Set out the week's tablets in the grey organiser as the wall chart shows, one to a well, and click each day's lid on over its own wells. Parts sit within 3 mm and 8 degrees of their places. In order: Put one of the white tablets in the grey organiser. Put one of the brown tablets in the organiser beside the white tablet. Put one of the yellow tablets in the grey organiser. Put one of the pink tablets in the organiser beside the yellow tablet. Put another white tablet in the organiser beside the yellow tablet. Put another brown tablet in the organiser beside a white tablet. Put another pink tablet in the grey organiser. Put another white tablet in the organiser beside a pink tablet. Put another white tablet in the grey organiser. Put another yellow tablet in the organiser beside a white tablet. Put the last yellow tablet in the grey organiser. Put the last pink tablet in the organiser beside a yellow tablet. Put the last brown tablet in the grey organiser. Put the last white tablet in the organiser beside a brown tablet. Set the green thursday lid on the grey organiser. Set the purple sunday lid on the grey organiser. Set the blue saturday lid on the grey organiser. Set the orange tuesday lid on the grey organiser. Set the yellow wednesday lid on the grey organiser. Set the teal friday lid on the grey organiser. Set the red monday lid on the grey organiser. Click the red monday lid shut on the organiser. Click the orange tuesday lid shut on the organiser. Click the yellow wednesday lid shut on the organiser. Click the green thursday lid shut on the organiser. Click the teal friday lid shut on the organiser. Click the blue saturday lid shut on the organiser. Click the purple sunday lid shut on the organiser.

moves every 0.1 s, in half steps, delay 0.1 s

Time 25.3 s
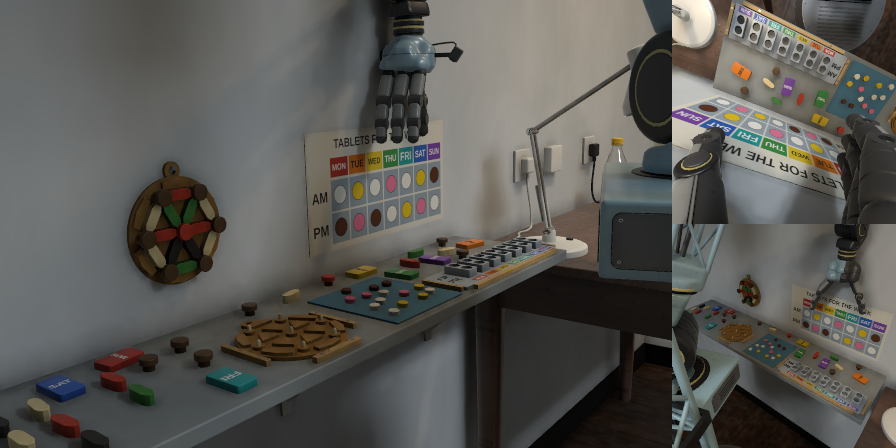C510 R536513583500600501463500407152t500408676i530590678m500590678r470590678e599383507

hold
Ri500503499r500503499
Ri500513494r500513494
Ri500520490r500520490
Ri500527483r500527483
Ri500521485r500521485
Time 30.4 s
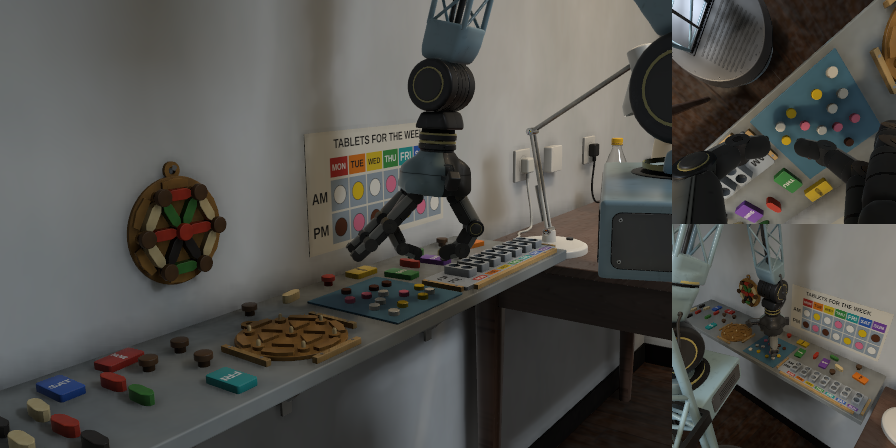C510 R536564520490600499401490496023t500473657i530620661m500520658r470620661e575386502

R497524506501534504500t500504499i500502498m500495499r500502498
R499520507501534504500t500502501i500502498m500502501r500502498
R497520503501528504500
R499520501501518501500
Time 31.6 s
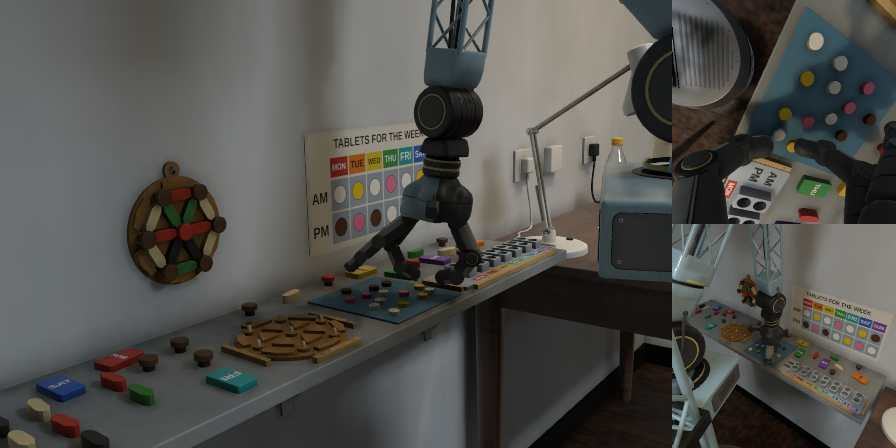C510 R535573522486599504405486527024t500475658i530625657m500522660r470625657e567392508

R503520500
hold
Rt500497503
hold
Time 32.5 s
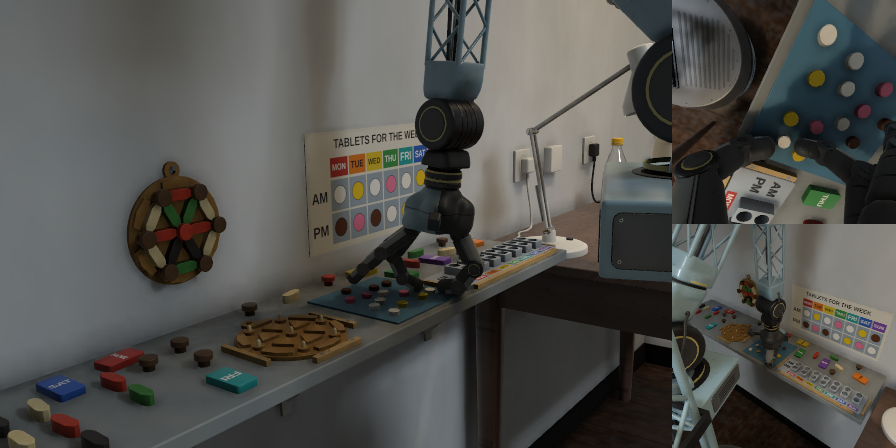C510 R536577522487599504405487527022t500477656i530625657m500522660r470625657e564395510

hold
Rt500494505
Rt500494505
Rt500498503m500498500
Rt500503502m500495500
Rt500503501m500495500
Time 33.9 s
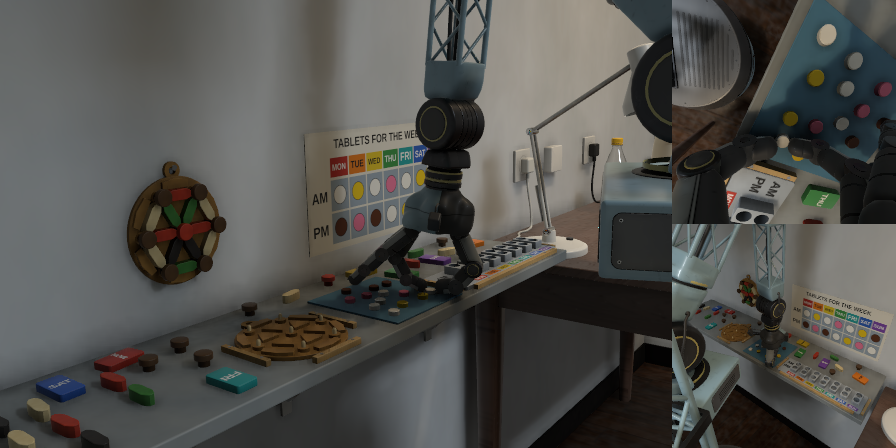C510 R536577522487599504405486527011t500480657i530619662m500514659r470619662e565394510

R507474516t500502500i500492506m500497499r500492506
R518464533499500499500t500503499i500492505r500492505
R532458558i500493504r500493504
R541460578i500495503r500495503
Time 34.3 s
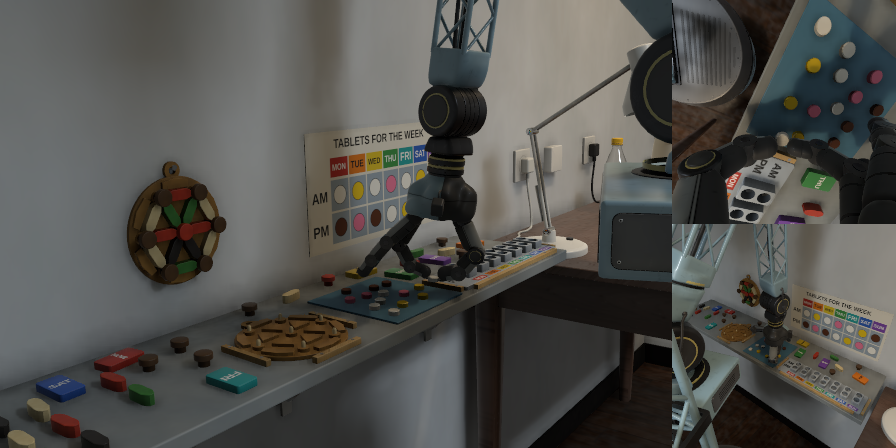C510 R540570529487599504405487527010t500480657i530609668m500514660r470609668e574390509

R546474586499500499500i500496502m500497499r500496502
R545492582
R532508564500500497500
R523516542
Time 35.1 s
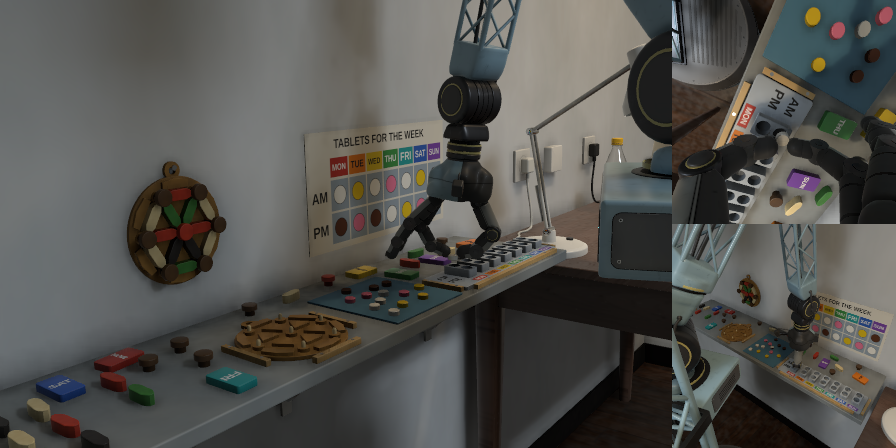C510 R550568548489599503404488527010t500480657i530605670m500514660r470605670e586391518

R501508501
R504514501
R504514501i500502500m500497500r500502500
R501510501i500502499r500502499
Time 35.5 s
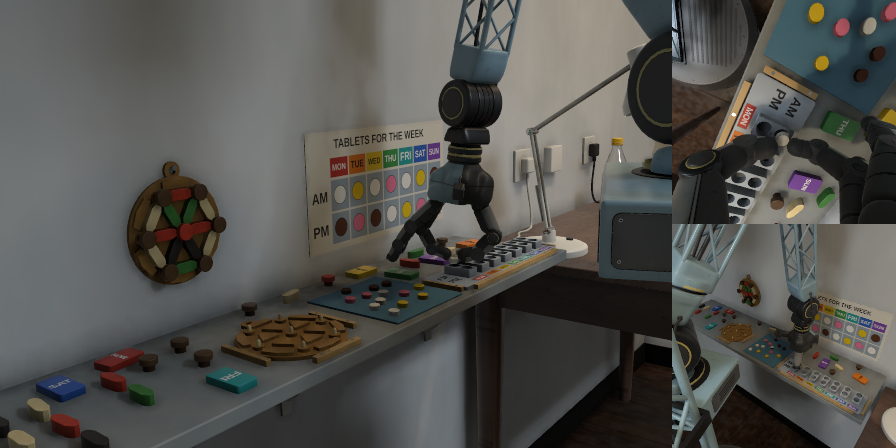C510 R551571548489599503404489527010t500480657i530606670m500514660r470606670e585392520

Ri500502499r500502499
Rt500503499
Ri500502499r500502499
hold
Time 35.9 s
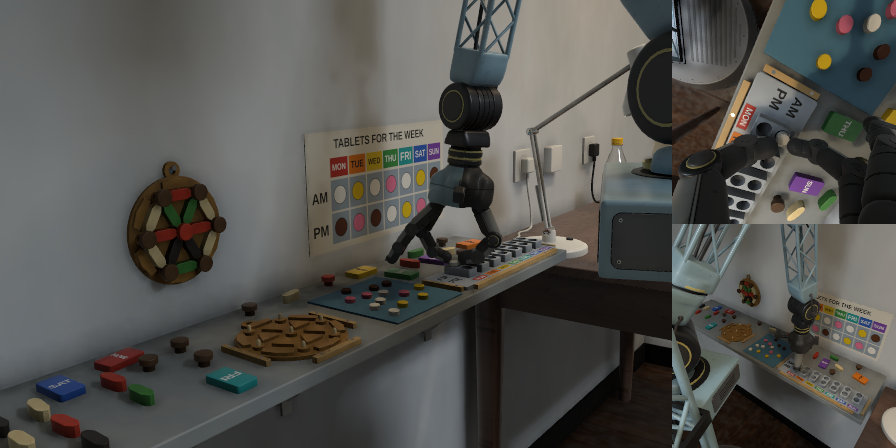C510 R551571549489599503404488527010t500481657i530608669m500514661r470608669e584393521

Rt500502499
Rt500501500i500499500m500499500r500499500
Rt500499500i500499501m500501500r500499501
hold
Rt500498500
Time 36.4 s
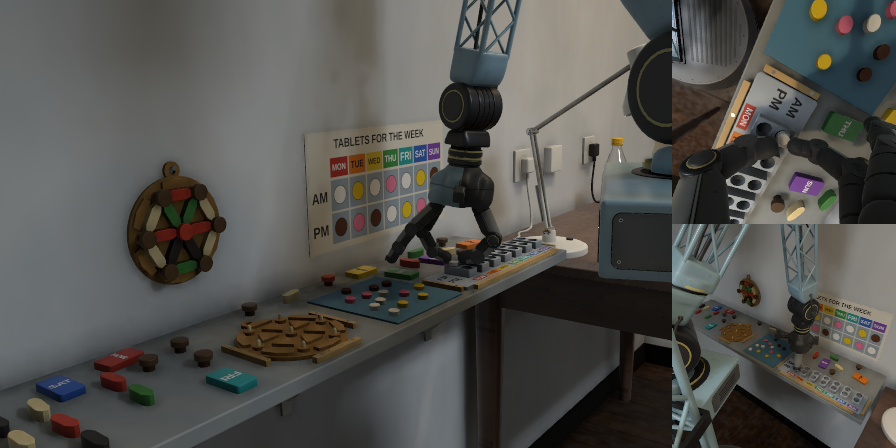C510 R551571549489599503404488527010t500481657i530609669m500514662r470609669e584393521

Rt500495500i500507495m500506499r500507495
Rt500493500i500512491m500508499r500512491
Rt500495500i500512490r500512490
Rt500498500i500509493r500509493
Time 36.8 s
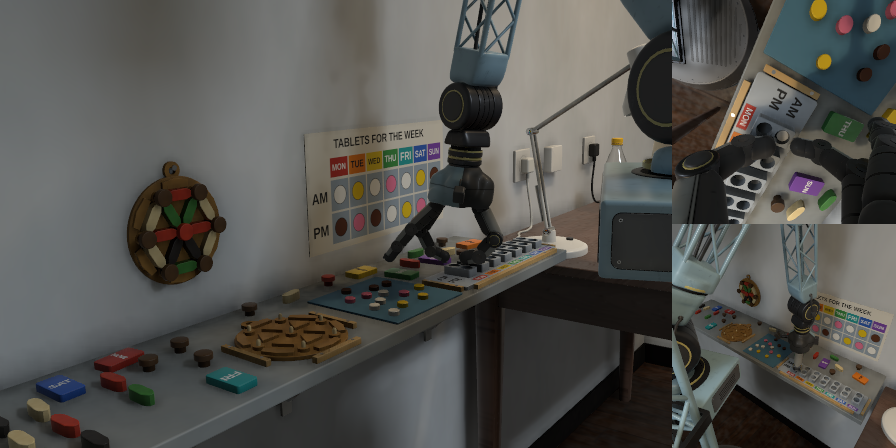C510 R551571549489599503404488527019t500477657i530614665m500519661r470614665e584393521

Ri500506495r500506495
hold
R500492500
R499482499
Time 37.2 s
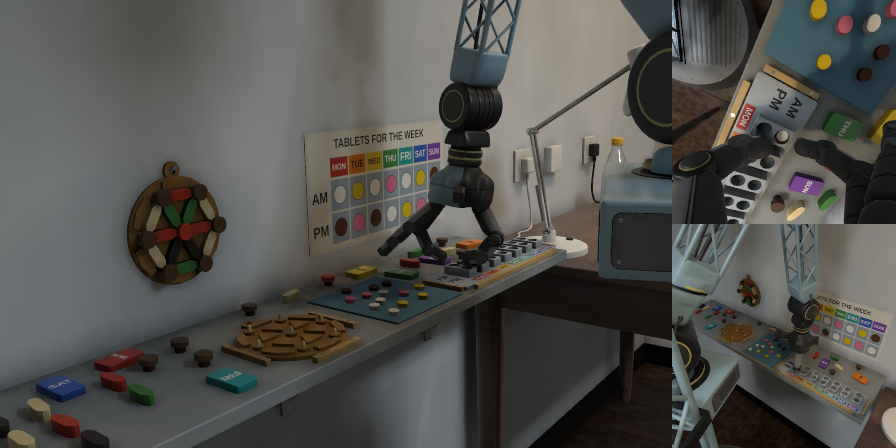C510 R551571549489599503404488527025t500475657i530624658m500523661r470624658e585392520

R486474491500492500500
R469476486500480500500
R444486477500468500500
R427496469499458501500
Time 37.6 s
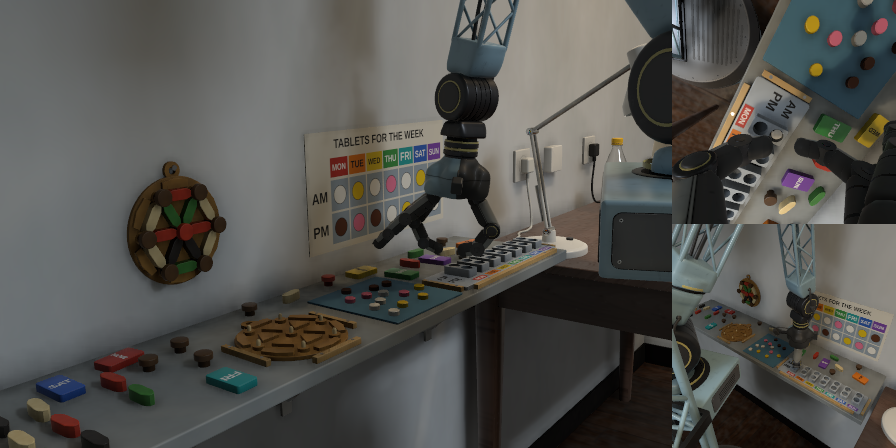C510 R546566547489599503402488518025t500475657i530624657m500523661r470624657e584390516

R418500466499452501500
R418500466499450501500
R417500464499450501500
R417500464500452503500
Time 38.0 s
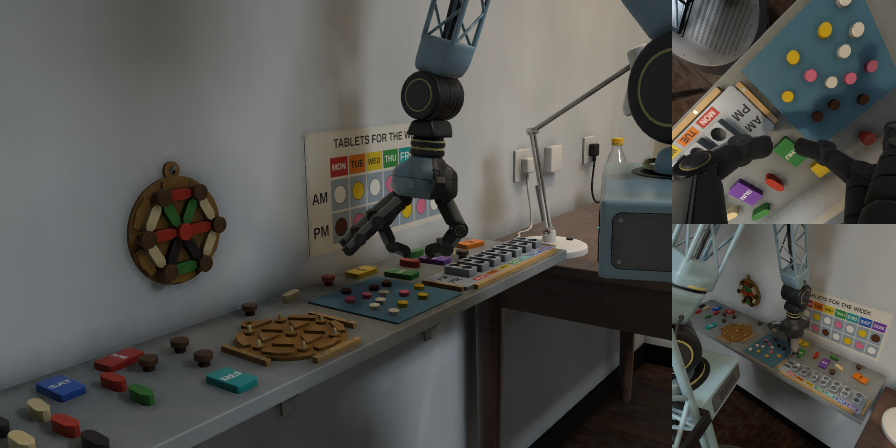C510 R529566539488599498402488483025t500475657i530624657m500523661r470624657e578393517

R418500466500452503500
R418502463497452503500
R418508466497452503500
R424514469499456501500
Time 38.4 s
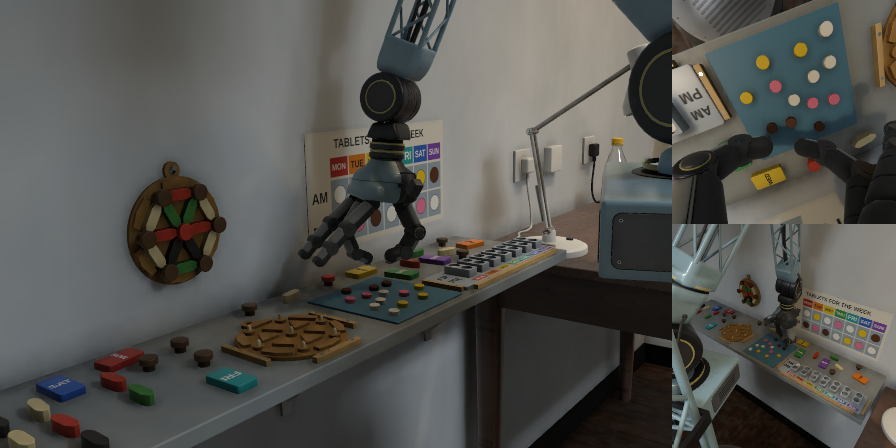C510 R511566531489599493415487450025t500475657i530624657m500523661r470624657e571397520

R441520474500466503500
R460520483500478503500
R483512491499488501500
hold
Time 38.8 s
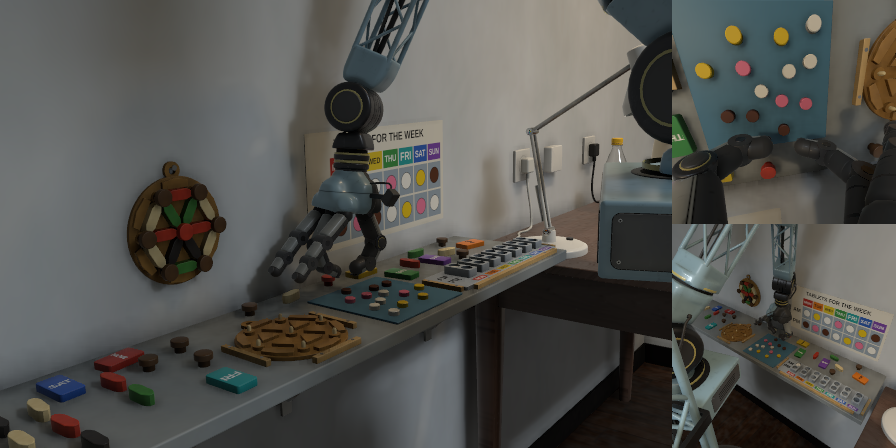C510 R500570526490599491428486432025t500475657i530624657m500523661r470624657e565402522

hold
R501500501
R500504500
R507520496
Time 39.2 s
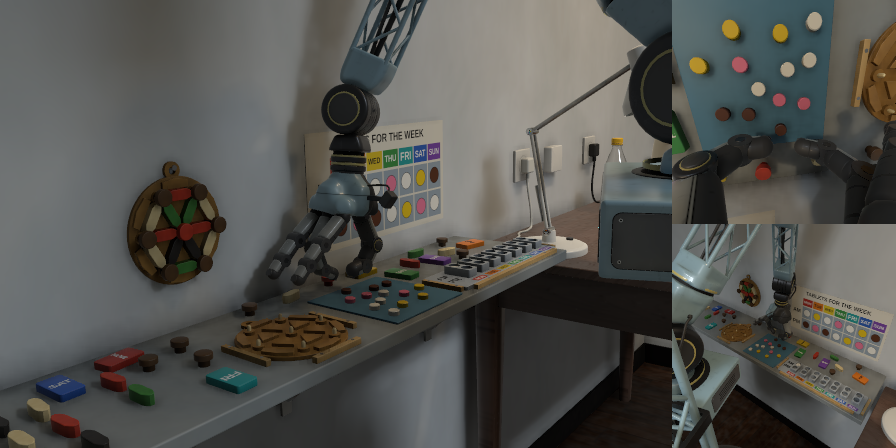C510 R500570526490599490429486431025t500475657i530624657m500523661r470624657e564403523

R513536493
R511534494
R503520497
hold
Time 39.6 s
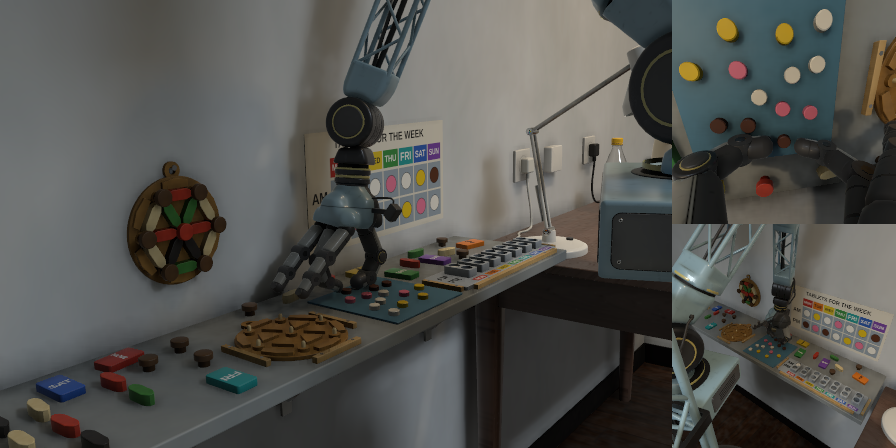C510 R501576525490599490429486431024t500475657i530624657m500523661r470624657e561405525

R499506499t500500502
hold
hold
R499506499t500502502m500496500
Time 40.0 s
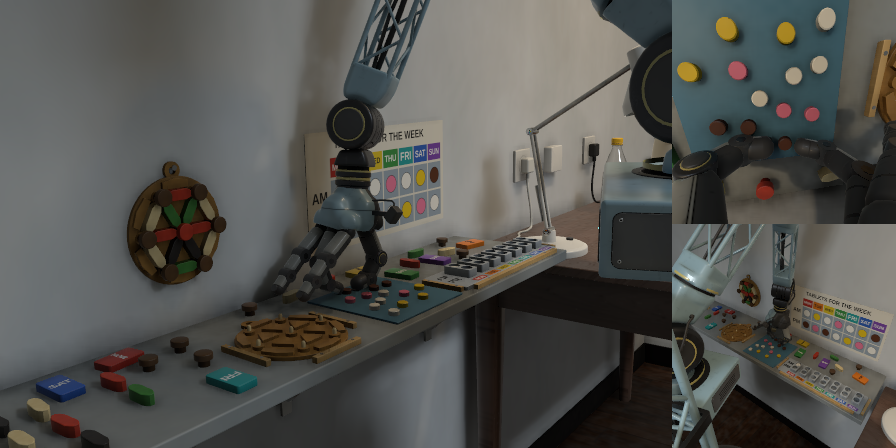C510 R501576525490599490429487431024t500476656i530624657m500523661r470624657e561405524

Rt500504501m500494499
hold
Rm500495500
Rt500502502m500495500
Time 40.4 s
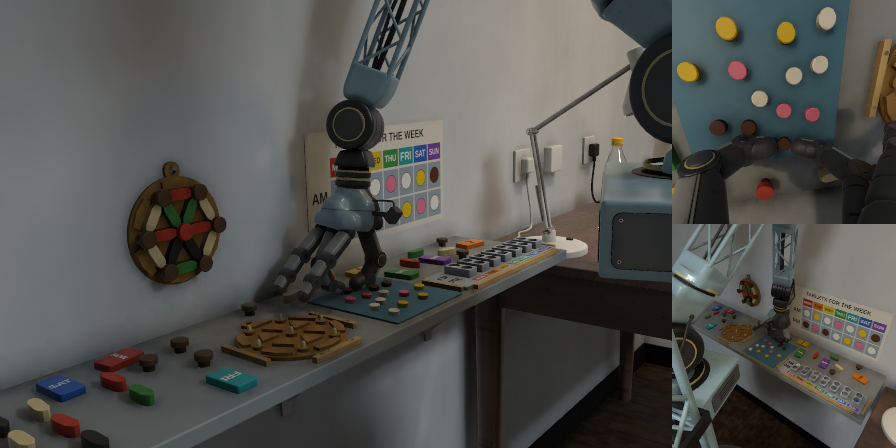C510 R501577525490599490429487431014t500480656i530624657m500517660r470624657e561405524

Rm500495500
Rt500498501m500499499
Rt500499500i500495504m500496497r500495504
R499502499i500493506r500493506
R500492500t500501501i500492506r500492506
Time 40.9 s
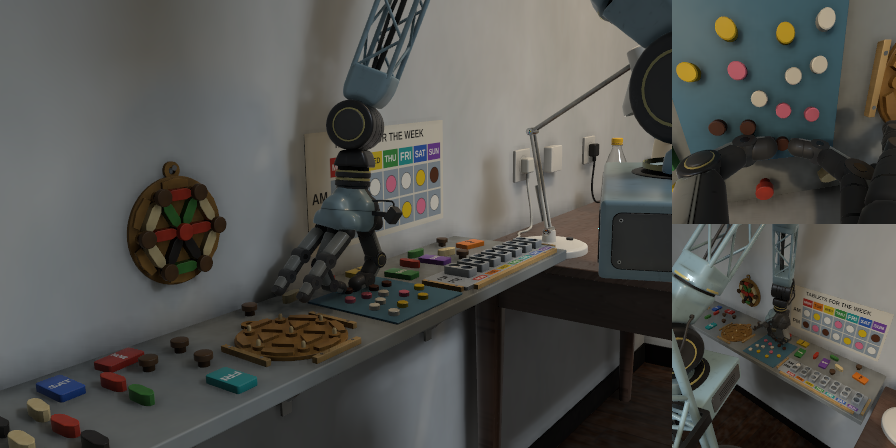C510 R501576525490599490429486431011t500479656i530620660m500514659r470620660e561405525

R508482503i500492506m500497500r500492506
R524468507t500502500i500492506m500498500r500492506
R545458514t500503499i500493505r500493505
R569454521501500499500i500493505m500497500r500493505
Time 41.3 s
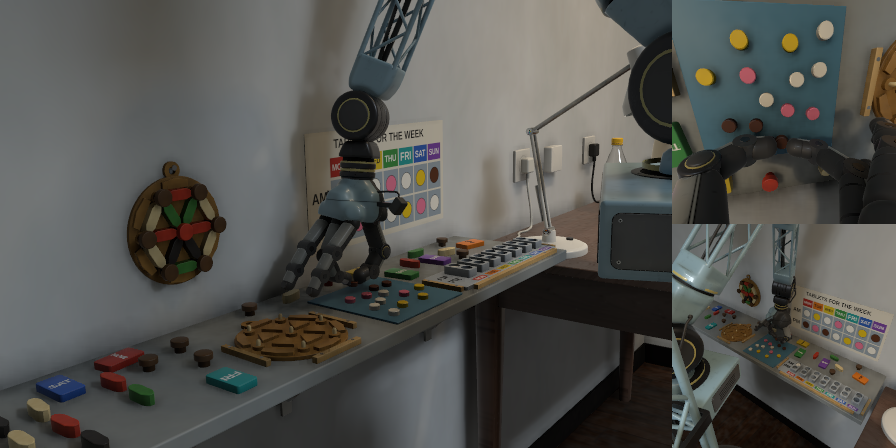C510 R506571527490599490429486431010t500480657i530611667m500513660r470611667e568401523

R585464529t500503499i500495503r500495503
R589482527i500496502r500496502
R588498529t500503499m500496498
R588502529t500504499
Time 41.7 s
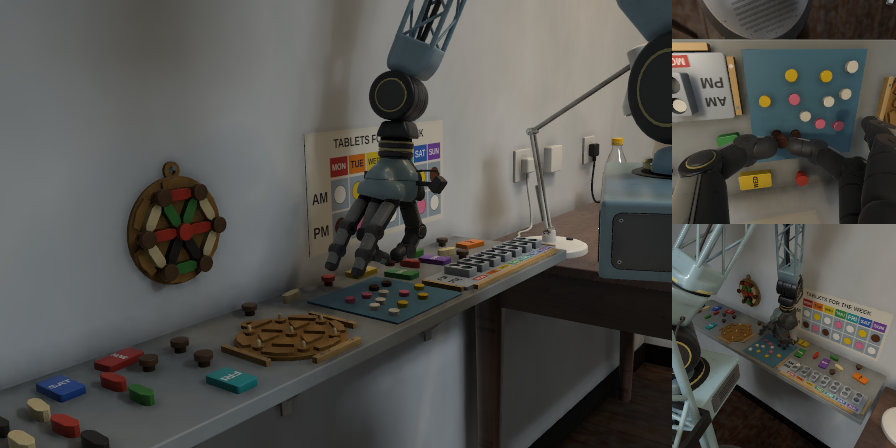C510 R525566533490599491429487431010t500480658i530605671m500514661r470605671e583395523

R586500527
R589498527501502499500
R586500527
R583500527
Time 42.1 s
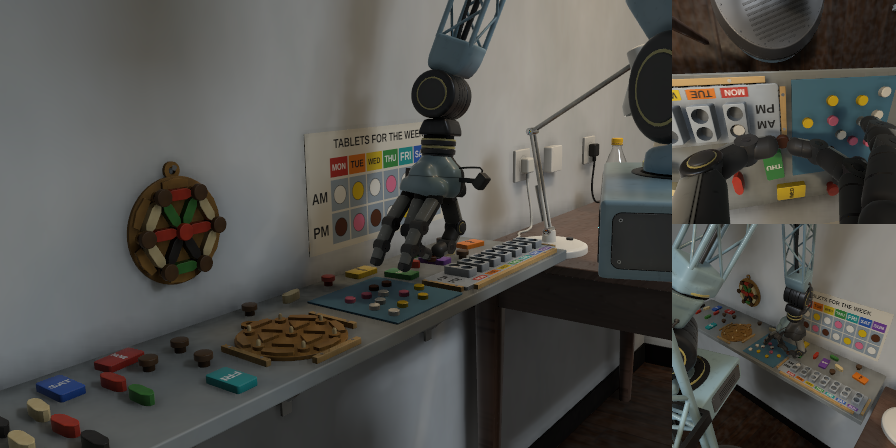C510 R543566539490599492428487431010t500481658i530605671m500514661r470605671e595393525

R573506523500500497500
R554512517
R530514510
R511508503
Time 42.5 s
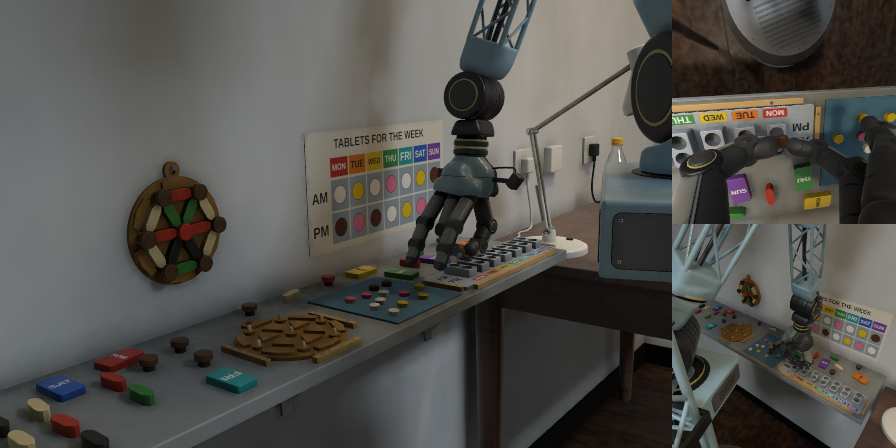C510 R555568542491599492428488431010t500481658i530605671m500514661r470605671e602393526

hold
hold
hold
R499508501
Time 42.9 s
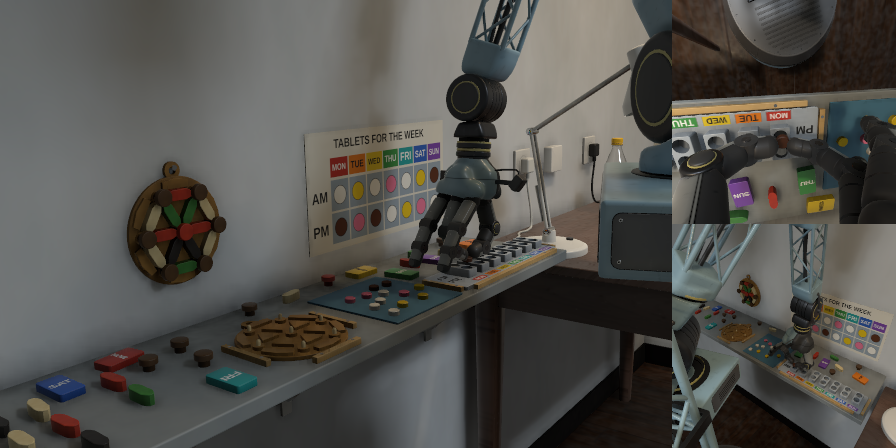C510 R556568543492599492428488431010t500481658i530605671m500514661r470605671e602393527

R497514503t500503498i500501499m500496498r500501499
R497516503i500502499r500502499
R500510503i500503499r500503499
R501504499
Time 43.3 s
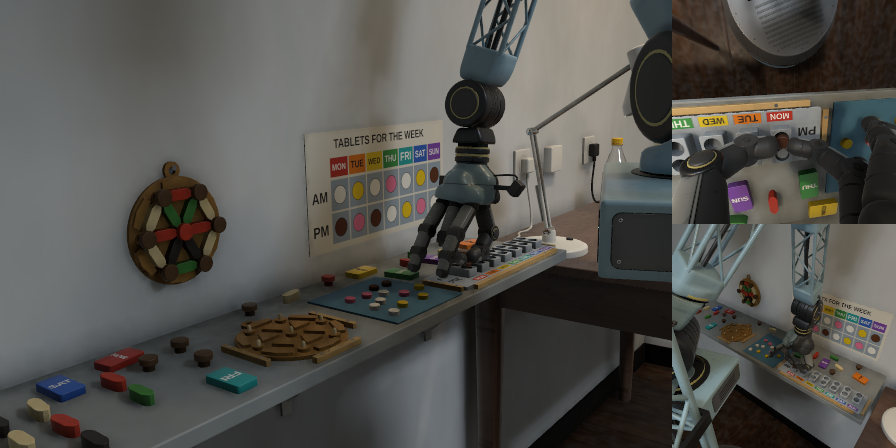C510 R555571543492599492428488431010t500481658i530607670m500514661r470607670e600395529

Rt500502498i500501499r500501499
Ri500501499r500501499
R500500500
Rt500502499m500497499
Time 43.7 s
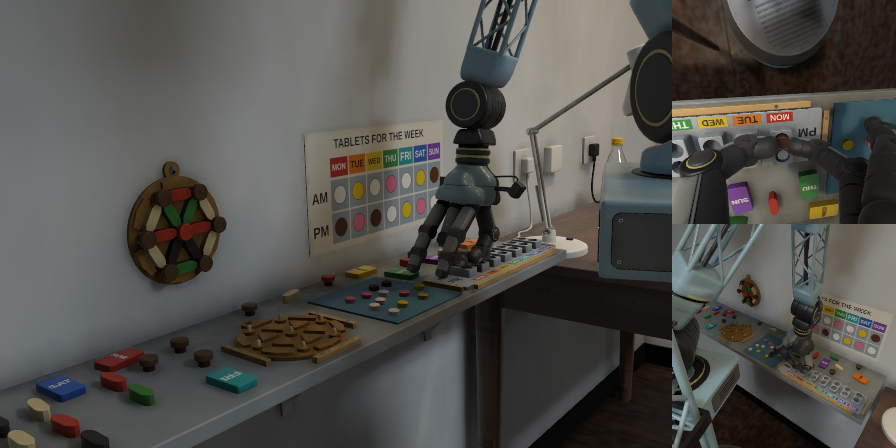C510 R555571543492599492428488431010t500481658i530609669m500514661r470609669e600395529

Rt500501500i500499500m500499500r500499500
Rt500499500i500499501m500501500r500499501
hold
Rt500498500m500502500
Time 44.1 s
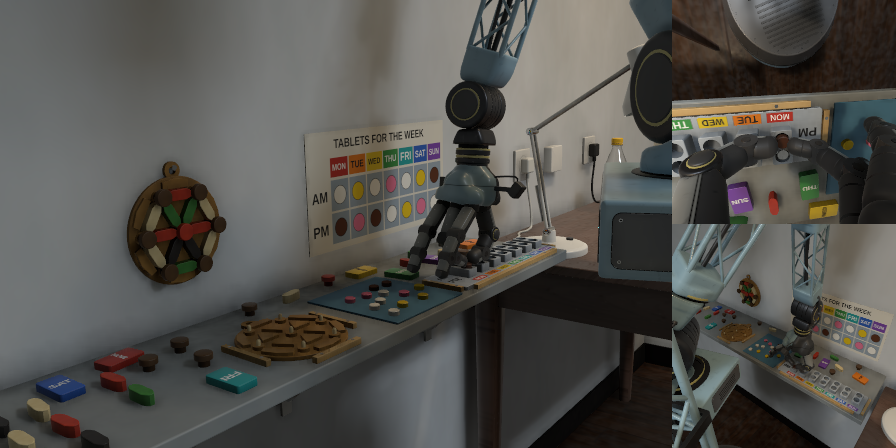C510 R555571543492599492428488431011t500480658i530608669m500514661r470608669e600395529

Rt500496500i500507495m500505499r500507495
Rt500493500i500512492m500508499r500512492
Rt500495500i500513491r500513491
Rt500498500i500509493r500509493
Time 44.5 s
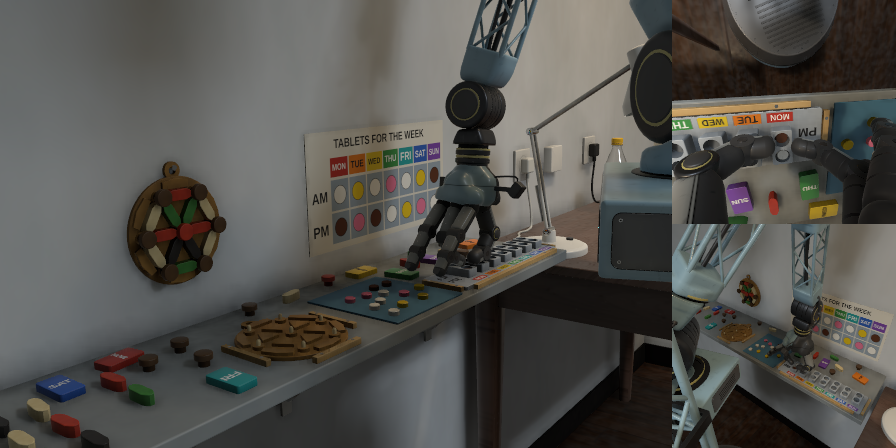C510 R555571543492599492428488431023t500475658i530619662m500521660r470619662e600395529

Ri500504496r500505496
Ri500503497r500503497
R500490500i500504497
R499480499i500503497
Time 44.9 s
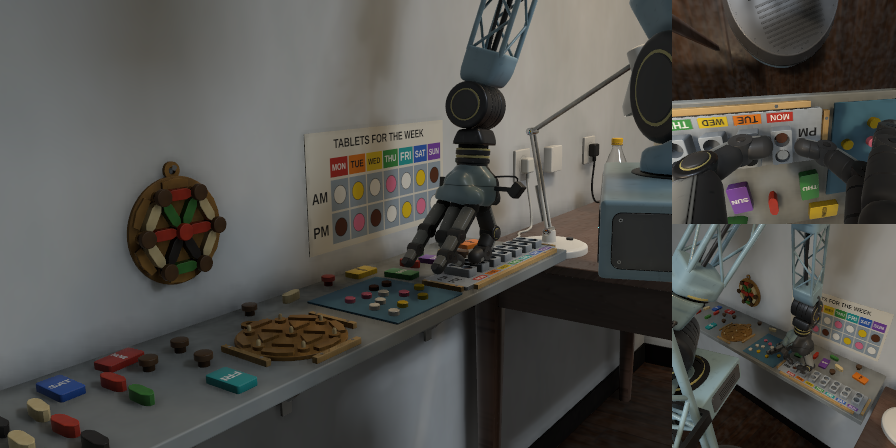C510 R555571543492599492428488431025t500475657i530621661m500523660r470624658e600395529

R490474487500504500500i500503497
R476476473500510500500
R462486453500516500500
R449494438500522500500
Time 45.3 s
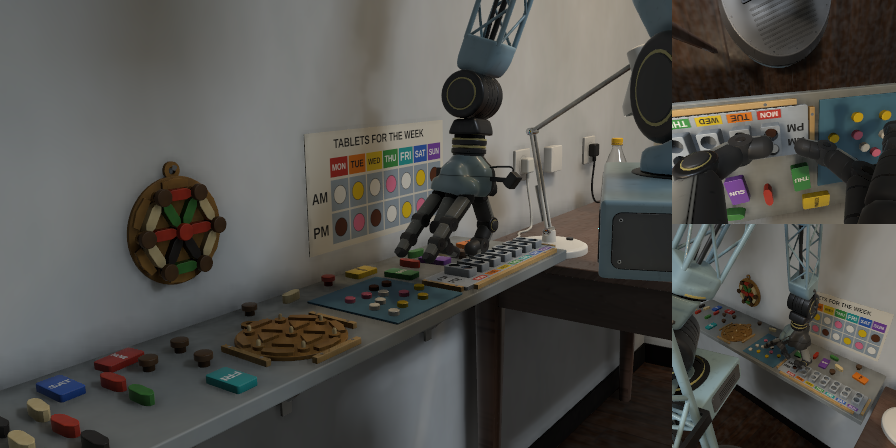C510 R552566539491599492425488435025t500475658i530624657m500523660r470624657e600392524

R444500432499524501500
R442500431499524501500
R445506433499524501500
R448514436500522503500e442504479
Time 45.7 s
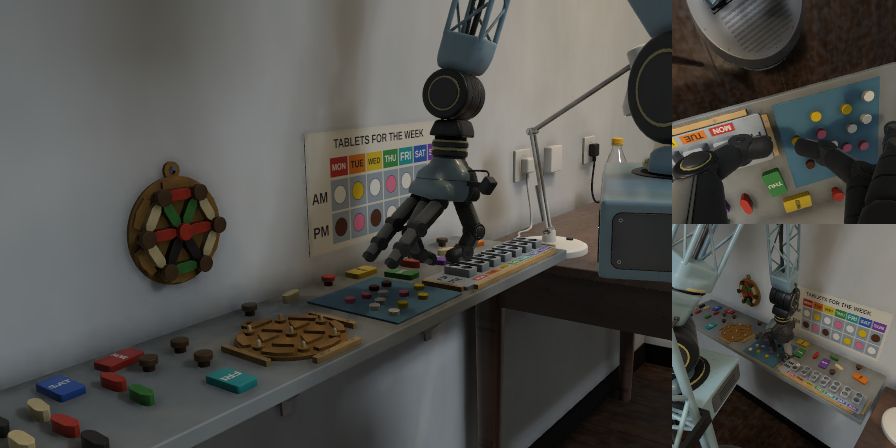C510 R539566523489599494413487451025t500475658i530624657m500523660r470624657e584389514

R459520450500518503500
R473520467499512501500
R489514483
hold
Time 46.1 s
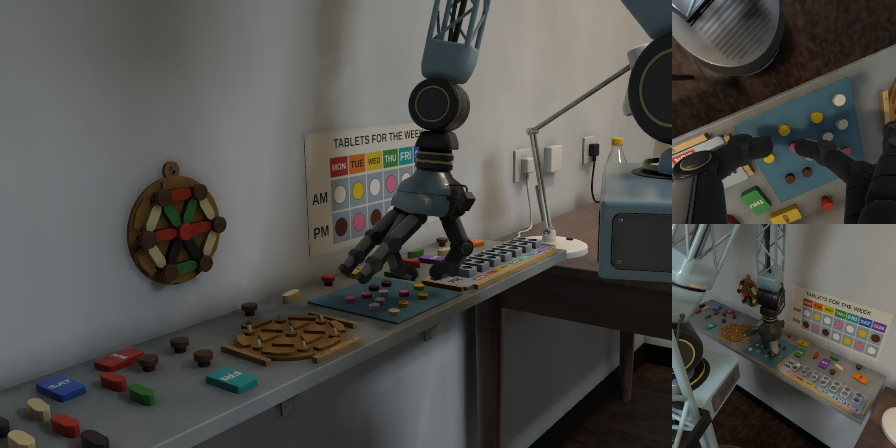C510 R532570515488599494409487460025t500475658i530624657m500523660r470624657e576391512

R500500500
hold
R500504500
R503520497
